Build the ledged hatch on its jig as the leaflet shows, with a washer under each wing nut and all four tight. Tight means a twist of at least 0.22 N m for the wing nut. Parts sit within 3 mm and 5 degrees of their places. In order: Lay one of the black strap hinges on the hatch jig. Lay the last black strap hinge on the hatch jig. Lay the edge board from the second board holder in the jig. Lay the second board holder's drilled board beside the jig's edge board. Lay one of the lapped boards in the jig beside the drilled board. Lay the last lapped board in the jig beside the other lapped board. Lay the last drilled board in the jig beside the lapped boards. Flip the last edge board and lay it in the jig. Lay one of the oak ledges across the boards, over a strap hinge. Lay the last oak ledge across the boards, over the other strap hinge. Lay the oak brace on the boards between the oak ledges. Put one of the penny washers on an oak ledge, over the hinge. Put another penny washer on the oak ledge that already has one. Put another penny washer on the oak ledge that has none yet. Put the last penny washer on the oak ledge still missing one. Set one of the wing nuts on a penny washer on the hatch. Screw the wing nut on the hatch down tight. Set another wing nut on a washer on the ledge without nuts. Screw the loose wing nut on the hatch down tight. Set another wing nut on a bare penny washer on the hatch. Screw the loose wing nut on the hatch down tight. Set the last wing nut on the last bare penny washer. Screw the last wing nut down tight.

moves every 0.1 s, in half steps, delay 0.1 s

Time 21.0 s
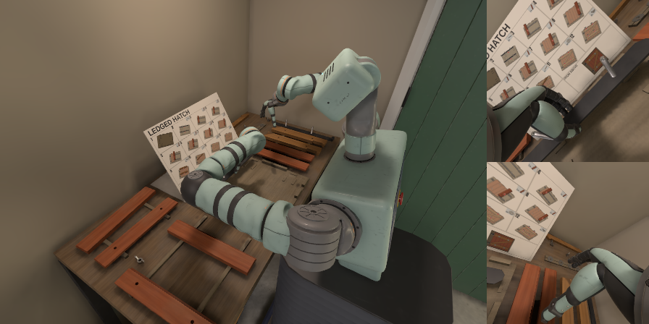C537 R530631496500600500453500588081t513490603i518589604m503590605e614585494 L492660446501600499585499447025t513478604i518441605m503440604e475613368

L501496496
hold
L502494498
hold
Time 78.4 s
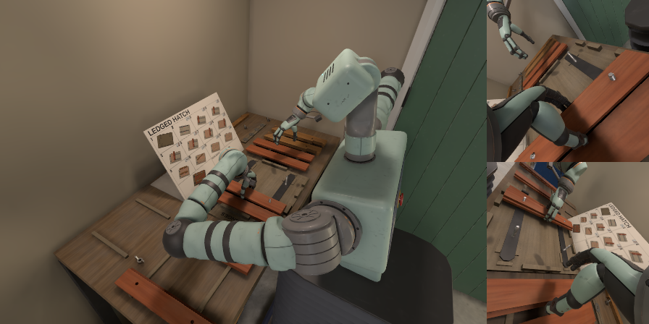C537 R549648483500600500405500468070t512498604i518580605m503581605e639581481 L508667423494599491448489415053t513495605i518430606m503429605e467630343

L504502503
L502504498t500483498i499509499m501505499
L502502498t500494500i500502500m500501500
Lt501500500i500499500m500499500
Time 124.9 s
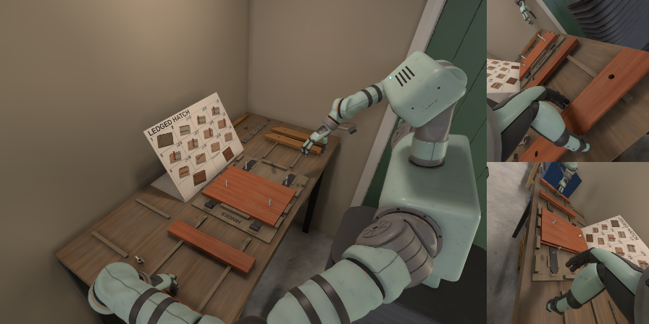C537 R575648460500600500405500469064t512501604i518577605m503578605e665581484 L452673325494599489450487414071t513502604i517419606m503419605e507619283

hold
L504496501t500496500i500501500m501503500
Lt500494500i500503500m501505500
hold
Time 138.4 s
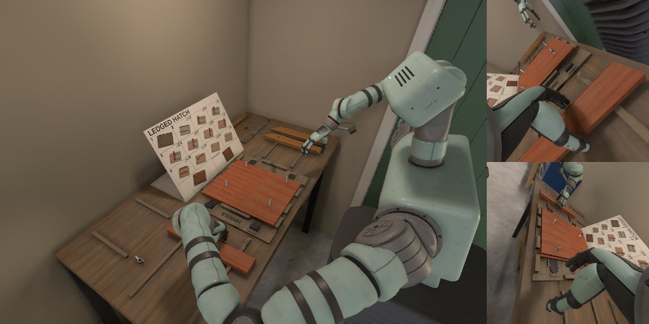C537 R575648460500600500405500469064t512501604i518577605m503578605e665581484 L483672367494599489451488414070t512502604i518420605m503420605e505622288

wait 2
L502498498t500497500i500503500m500503500
Lt500495500i500505500m500505500
Lm500505500
Lt500495500i500505500m500505500
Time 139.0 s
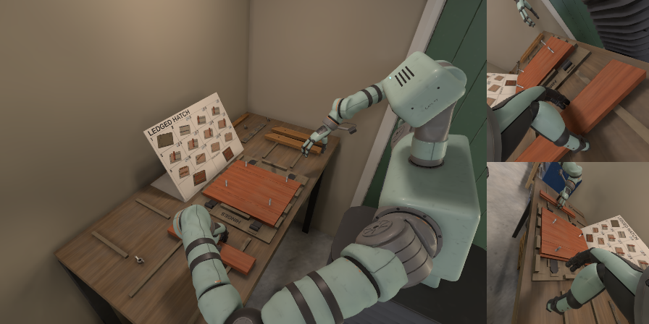C537 R575648460500600500405500469064t512501604i518577605m503578605e665581484 L483673367494599490451488413067t513501605i518421605m503421605e506623288

Lt500495500i500505500m500505500
Lt500495500i500505500m500505500
Lt500499500i500501500m500505500
Lt501488500i500507500m500503500
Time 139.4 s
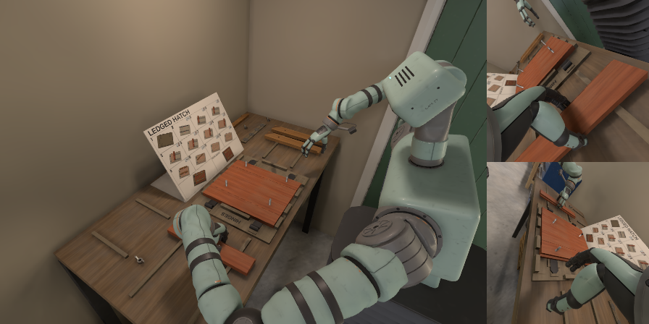C537 R575648460500600500405500469064t512501604i518577605m503578605e665581484 L483673367494599490451488413056t513496605i518427605m503427605e506623288

Lt501474497i500515499m500507499
Lt502464493i499522497m500511498
hold
Lt503465492i499524496m500514497
Li500524496
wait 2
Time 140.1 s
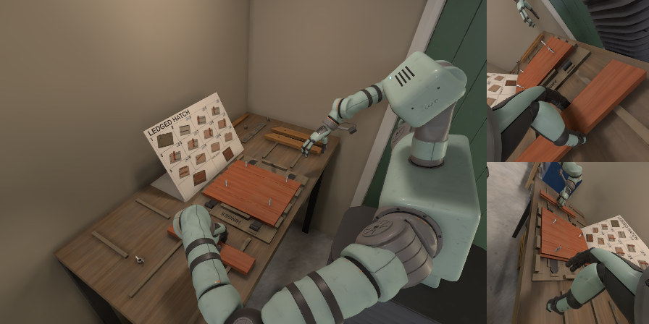C537 R575648460500600500405500469064t512501604i518577605m503578605e665581484 L483673367494599490451488414052t513493605i517429605m503428605e506623288

R490486499499496508500t501497500i500503500m500502500 L502480512508502497500
R474472497496492516500t501495500i500505500m500505500 L505462525517502492500
R464462497493488523500 L509450536524502489500
R456456498492486529500 L510440544530504486500
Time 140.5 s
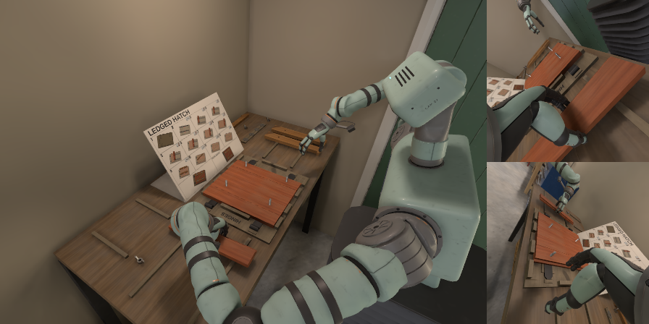C537 R572646460494600499406494466069t513499604i518580605m503580605e665582484 L484669370497600496450495413052t513493605i518428605m503428605e505623289

R452454498490486531500t500499500 L510436548532504484500
R450456497490484531500 L510436548532504484500
R450456497488484531500 L508436547532504484500
R452454498486486530500 L508438547532504484500
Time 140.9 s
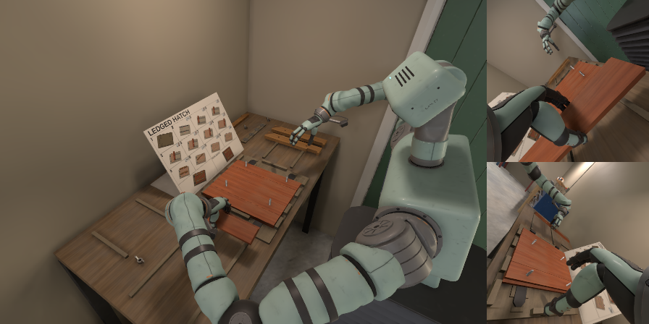C537 R559635459470595488416468456074t513496604i518583605m503583605e663591488 L486654382510597522449524418052t513493605i518428605m503428605e504625292

R452454498486486530500 L510438546532504484500
R450456497486484530500 L510438546532504484500t501465492
R448456497486484528500 L510438548530504484500
R448456497484486528500 L510438548531504482500e499530552
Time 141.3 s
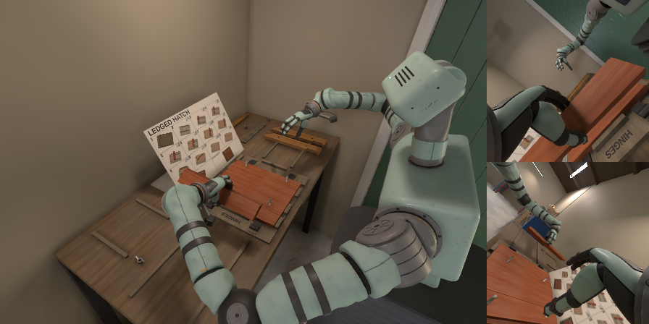C537 R547625459452584473432445451074t513496604i518583605m503583605e655609492 L488640394523587544451549428052t513493605i518429605m503428605e503628299

R448456497484486528500 L510438548531504482500e506542561
R450456497482486528500 L510440548532504484500e509544570
R448456497480486528500 L510440548533504482500e514542575
R448456497480486528500 L512440548531502482500e514532575
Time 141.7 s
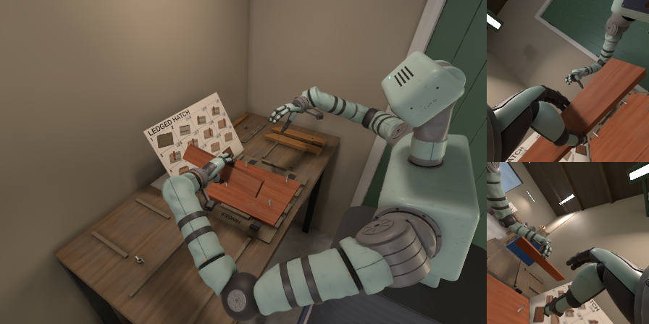C537 R536616458442570459448429452074t513496604i518583605m503583605e641625492 L490628404534573560456569442052t513493605i518429605m503428605e504636312

R448454497480486526500e403564469 L511440550531502482500e516524579
R448456495480486526500e393564455 L512438548531504482500e521522586
R446456495479486523500e390550447 L512440548531504482500e523514588
R446456497479486523500e391534443 L511440550531504482500e525506586
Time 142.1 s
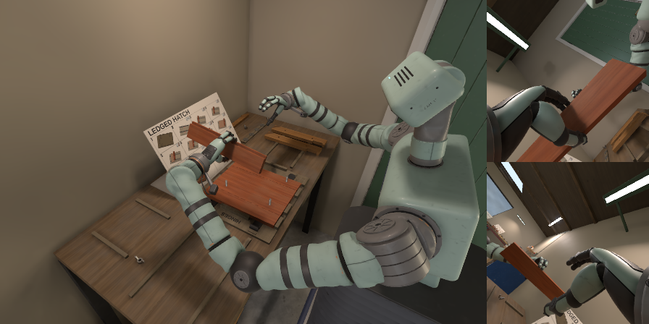C537 R523606457436550442469414460074t513496604i518583605m503583605e620638485 L492615416545551573465586461052t513493605i518429605m503428605e508642329

R446456497479486523500e391518439 L511440550531504480500e527498584
R446456497477486521500e395502438 L512440548531502480500e531492585
R446456495475486521500e402486436 L512440548529502482500e531484583
R450458495477488519500e409472439 L514444548529502482500
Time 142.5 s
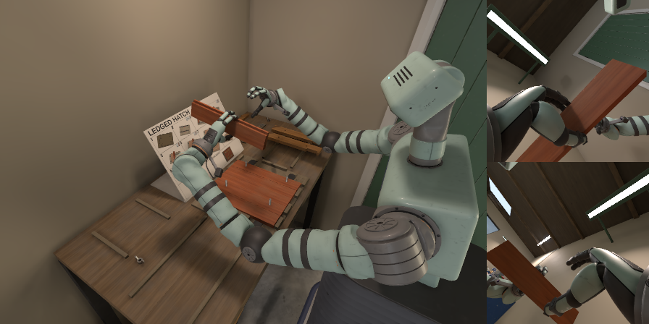C537 R511596457437528427489404473074t513496604i518583605m503583605e597642472 L494601428554525581479596484052t513493605i518429605m503428605e514642347

R460466495482490516500e428468452 L511454538522502485500
R473474494487494510500e450472465 L509466525515502490500
R486486496494498503500 L507480511509500495500
hold
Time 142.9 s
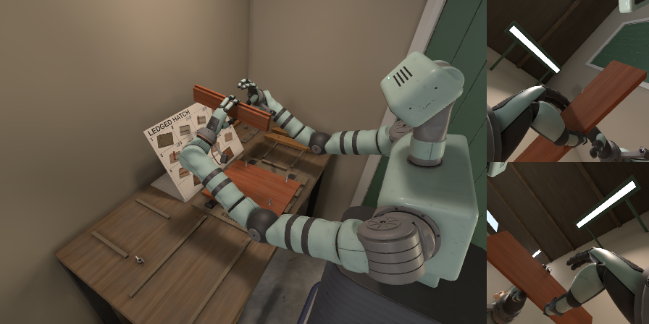C537 R501589455442508419503401488074t513496604i518583605m503583605e581637461 L496591437558505582490600501052t513493605i518429605m503428605e518638359

hold
L502496498
hold
R503496496
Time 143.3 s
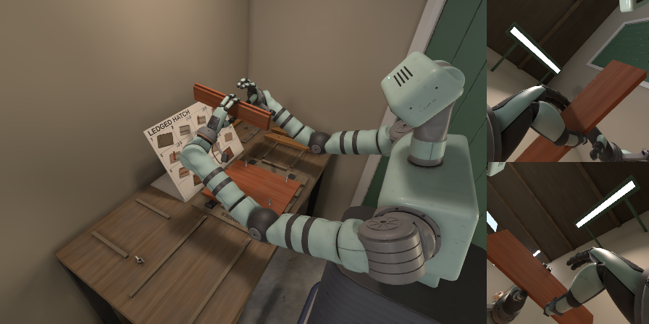C537 R501588456442508419502401488074t513496604i518583605m503583605e580636461 L496590437557504582490600502052t513493605i518429605m503428605e518638360

hold
hold
hold
R491498481500498502500e482492481
R477498463e470490466
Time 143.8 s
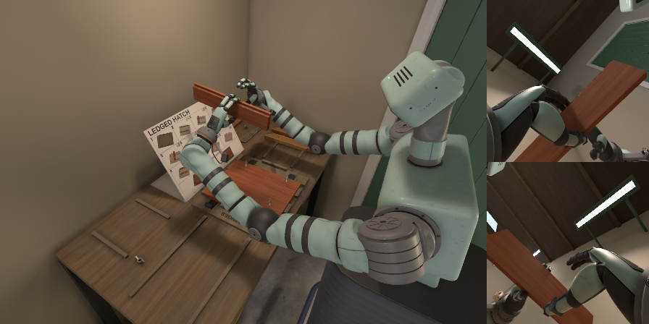C537 R501588455442508419503401488074t513496604i518583605m503583605e580637461 L496590437557504582490600502052t513493605i518429605m503428605e518638360

R471500458500498502500
R473500458
R480498467
R487498476
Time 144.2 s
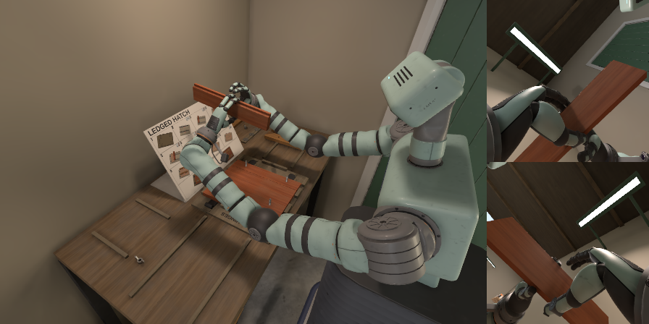C537 R494589446443507418504401489074t513496604i518583605m503583605e575635454 L496590437557504582490600502052t513493605i518429605m503428605e518637360

R494498485498500500500
hold
hold
Rt500503500i500497500m500497500
Rt500505500i500495500m500495500
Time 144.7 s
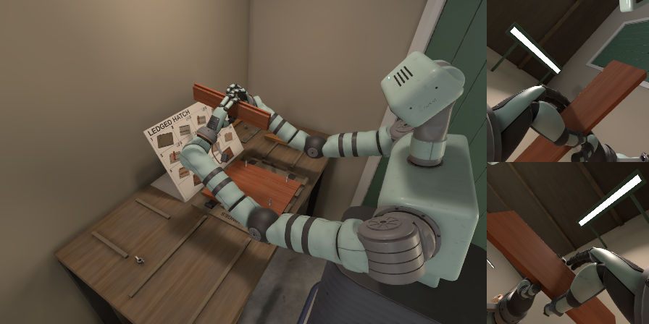C537 R492589444443506418504401490074t513496604i518582605m503583605e574635452 L496590437557504582490600502052t513493605i518429605m503428605e518637360

Rt500505500m500495500
Rt500505500i500496500m500495500
Rt500505500i500495500m500495500
Rt500505500m500495500
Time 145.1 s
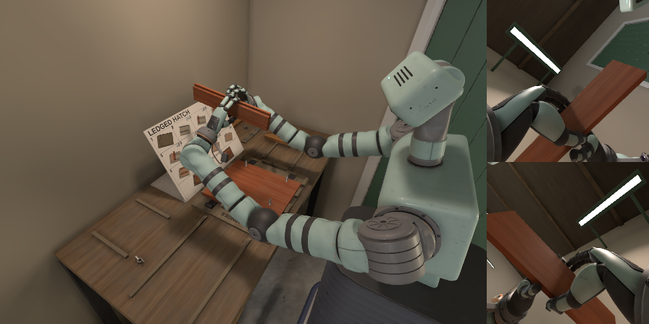C537 R492589444443506418504401490062t513502604i518577605m503577605e574635452 L496590437557504582490600502052t513493605i518429605m503428605e518637360

Rt500505500i500496500m500495500
Rt500505500i500495500m500495500
Rt499500500m500499500
Rt500505500i500498500m500499500
Rt500513500i500494500m500496500
Rt501522498i500489499m500494499
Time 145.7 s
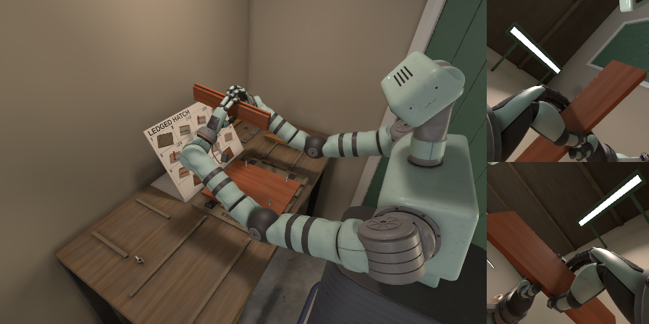C537 R492589444443506418504401490055t513505604i518572605m503573605e574635452 L496590437557504582490600502052t513493605i518429605m503428605e518637360

Rt501522498i499487499m500493499
Rt501522497i499486499m500492499
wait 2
Lt500482498i499512499m501507499
Lt499500500i500501500m500501500
Lt500501500i500499500m500499500
Lt500501500i500498500m500498500
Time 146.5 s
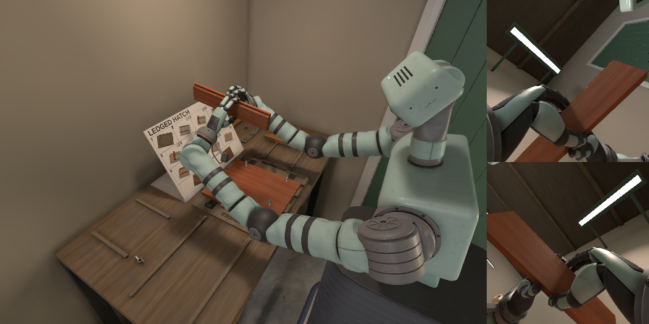C537 R492589444443506418504401489052t513507605i517571605m503572605e574635452 L496590437557504582490600502054t512494605i517428605m503428605e518637360

Lt500501500i500498500m500498500
Lt500502500i500497500m500497500
Lt500509499i500492500m500492500
Lt500507500
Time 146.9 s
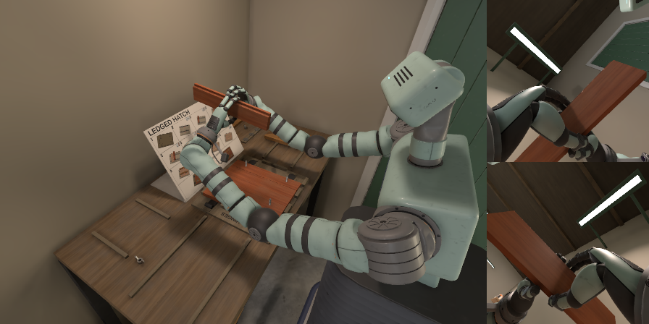C537 R492589444443506418504401490052t513507605i517571605m503572605e574635452 L496590437557504582490600502060t512497605i517425605m503425605e518637360

Lt500504500i500496500m500496500
hold
L497496490t500501500i500499500m500498500
L487496476
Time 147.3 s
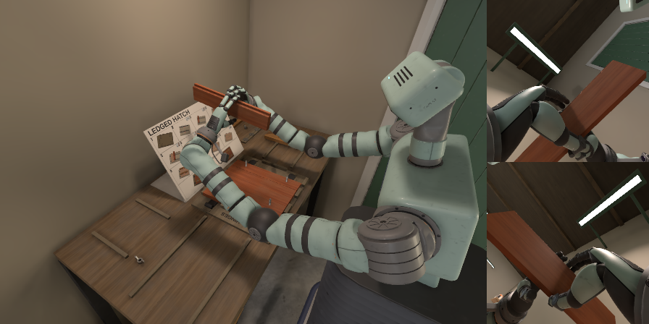C537 R492589444443506418504401490052t513507605i517571605m503572605e574635452 L496590437557504582490600502072t512503604i518419605m503419605e518637360

L479496463
L472494452
L472494452
L479494463
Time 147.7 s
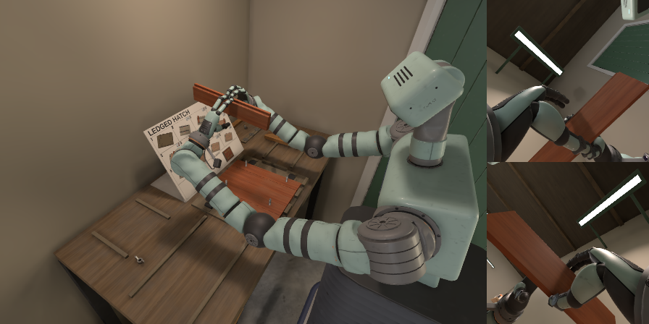C537 R492589444443506418504401490052t513507605i517571605m503572605e574635452 L490590429557504582490599502074t512504604i518418605m503417605e516638356

L489496478
R504496499 L497496492
L503496496
hold
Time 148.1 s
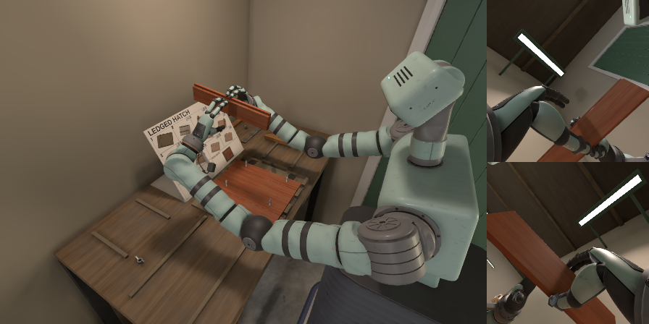C537 R492589444443506418504401489052t513507605i517571605m503572605e574635452 L487590425557504582490600502074t512504604i518418605m503417605e514637353

hold
hold
hold
L506496499
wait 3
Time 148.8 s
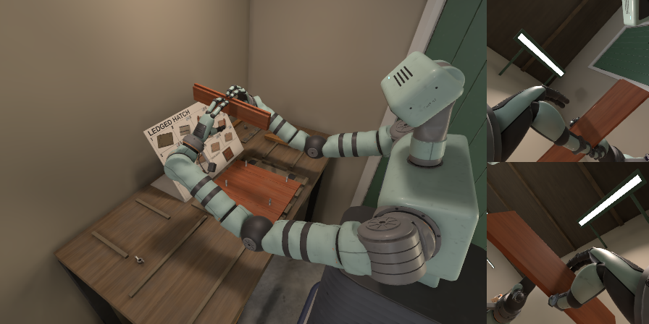C537 R492589444443506418504401490052t513507605i517571605m503572605e574635452 L488590425557504582490600502074t512504604i518418605m503417605e514638353

R514512504509500495500
R525530509518500488500
R533544512522500483500
R538550517527500479500
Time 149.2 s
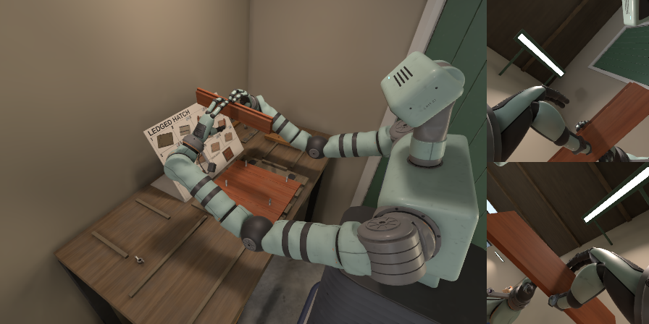C537 R496595446444517419498402481052t513507605i517571605m503572605e576637454 L488590425557504582490600502074t512504604i518418605m503417605e514638353

R540554517529500478500
R540556517531500478500
R540556517531498478500
R540558517529498476500
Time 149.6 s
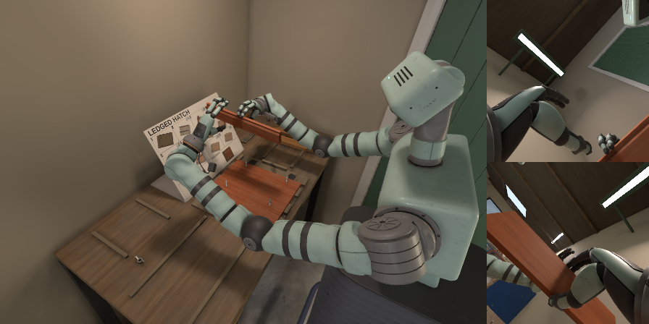C537 R503607449448541425484409462052t513507605i517571605m503572605e585642462 L488590425557504582490600502074t512504604i518418605m503417605e514638353

R538556515529500476500
R538556515529498478500
R538556515529498478500
R538556515531500476500
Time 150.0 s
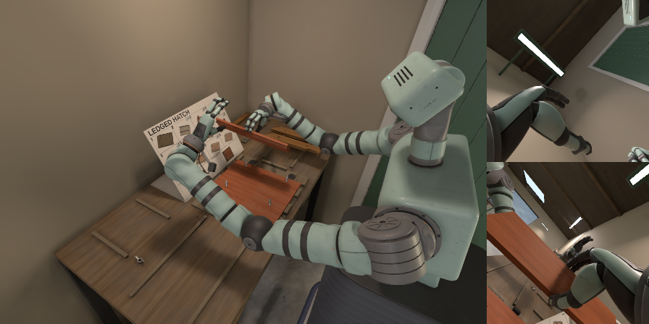C537 R512623454459567439467426441052t513507605i517571605m503572605e594643470 L488590425557504582490600502074t512504604i518418605m503417605e514638353

R538556515529500476500
R536558515529498476500
R536558515529498478500
R536556515529500478500
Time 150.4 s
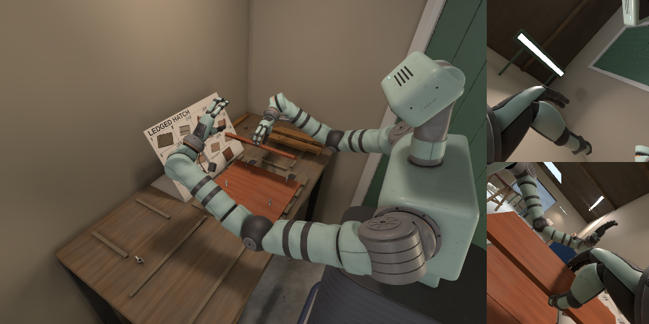C537 R521638459473586457456449426052t513507605i517572605m503572605e602643475 L488590425557504582490600502074t512504604i518418605m503417605e514638353

R536558515529500476500
R537556513529498476500
R537556513529500476500
R535556513527500477500e514502504
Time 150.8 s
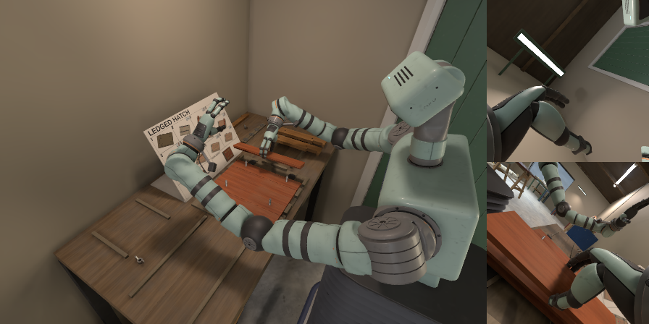C537 R529652463490597478449476417052t513507605i517572605m503572605e609642479 L488590425557504582490600502074t512504604i518418605m503417605e514638353

R523552509518498484500
R514544504511500491500
R506524499
hold
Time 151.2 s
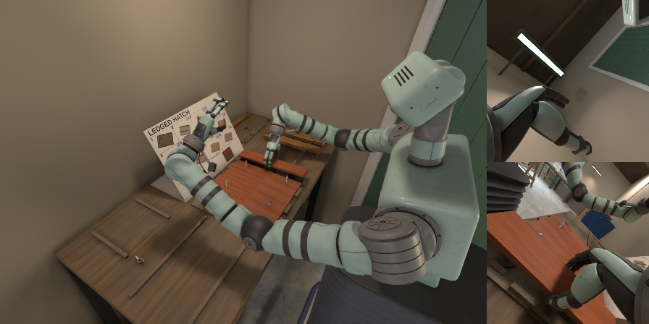C537 R534663465500599489448491415052t513507605i517572605m503572605e612644479 L488590425557504582490600502074t512504604i518418605m503417605e514638353

hold
R502494498
R502496498
R500506498500498498500
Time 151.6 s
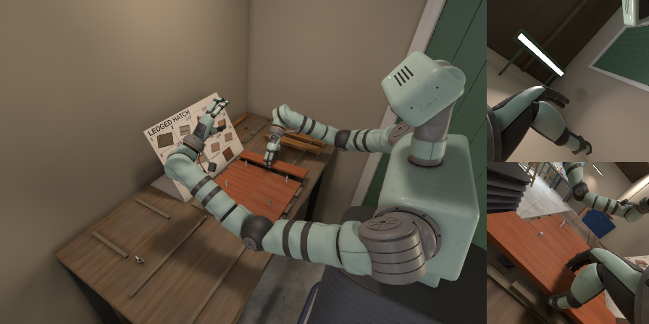C537 R534664465500600490448491415052t513507605i517572605m503572605e612644479 L488590425557504582490599502074t512504604i518418605m503417605e514638353

R500514498
R498508500
R496502501
R498500500502500502500
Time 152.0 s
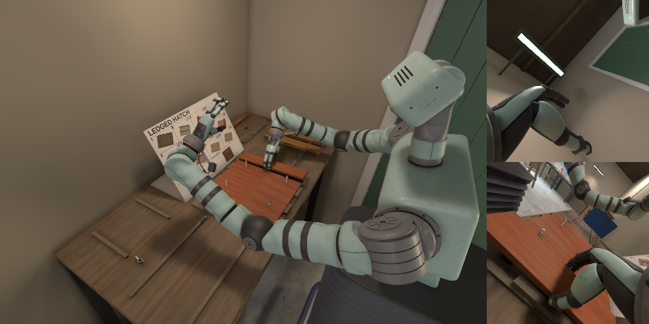C537 R534667466501599490448492415052t513507605i517572605m503572605e612645479 L488590425557504582490600502074t512504604i518418605m503417605e514638353

R500502498503500504500
R503504496503500506500
R504504497503500506500t501516498i500490499m500494499
R502500498503500504500t500506500i500497500m500498500
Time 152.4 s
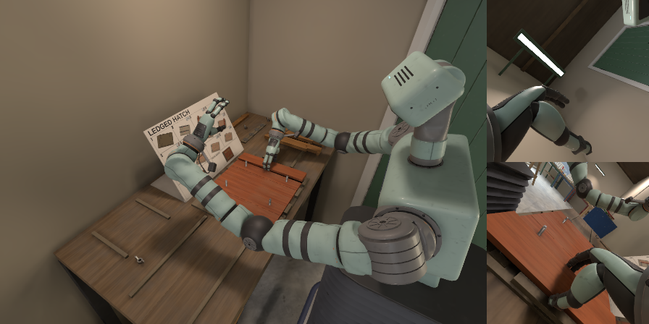C537 R533668466497600492449492415052t513507605i517572605m503572605e612647478 L488590425557504582490599502074t512504604i518418605m503417605e514638353

Rt500499500i500501500m500501500
Rt500499500i500501500m500501500
Rt500499500i500502500m500502500
Rt500498500i500502500m500503500
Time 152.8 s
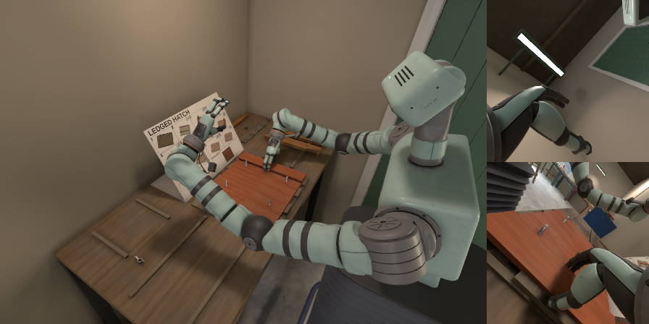C537 R533668466496600493449492415056t513505604i517573605m503573605e613647477 L488590425557504582490599502074t512504604i518418605m503417605e514637353

Rt500495500i500505500m500507500
Rm500507500
R502496498m501506500
Rt500499500m500501500
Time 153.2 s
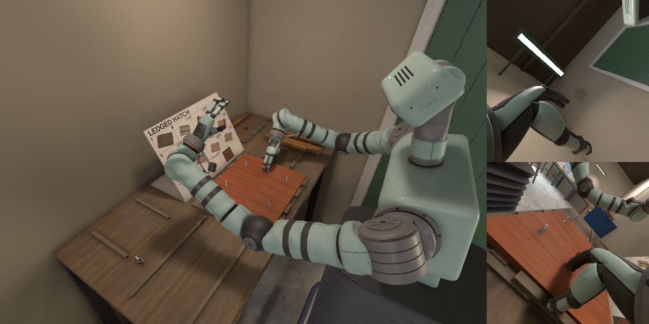C537 R533668466496600493449492415064t513501605i517577605m503579605e613647477 L488590425557504582490600502074t512504604i518418605m503417605e514637353

Rm500499500
Rm500498500
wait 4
R501496496
hold
hold
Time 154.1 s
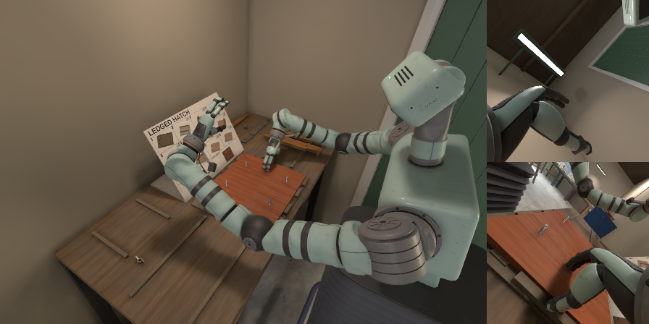C537 R533668465496600493449492415066t513500604i517578605m503579605e613647477 L488590425557504582490600502074t512504604i518418605m503417605e514637353

hold
R509480509 L496502485493496505500e500502500
R517462524 L486510470487492510500e495504489
R532468549502500498500 L479514459480488513500
R545480573t500501500 L476516452474484515500
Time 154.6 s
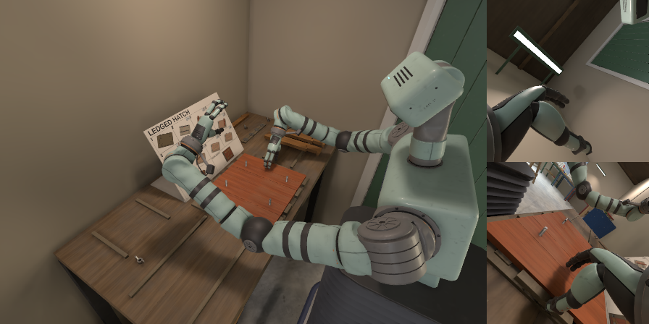C537 R535665468496600493449492415066t513500604i517578605m503579605e614645480 L486591422554511583487599496074t512504604i518418605m503417605e514639352

R552486582502500498500i500499500m500499500e528476520 L474520450472484514500
R553488584504500497500e524476517 L472520450472484516500
R553490584504502497500 L472520452470484516500
R551488584504502499500 L472520452470484512500
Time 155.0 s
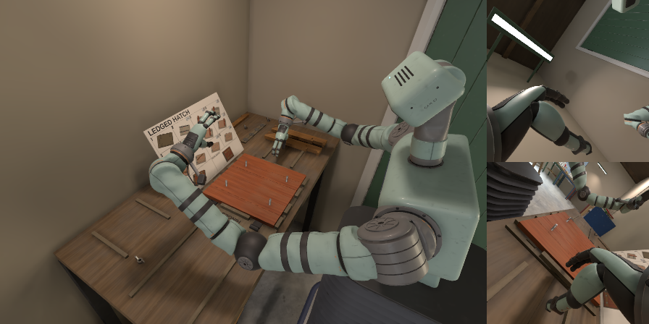C537 R544662484497600495448494415065t513501604i517578605m503579605e621639485 L481596413543531585478595476074t512504604i518418605m503417605e509639339

R551486584504500499500 L474520452470484512500
R552488582504500497500 L474520452470484512500
R552488580504500497500 L472520452468484510500
R548490575 L474520452468484510500
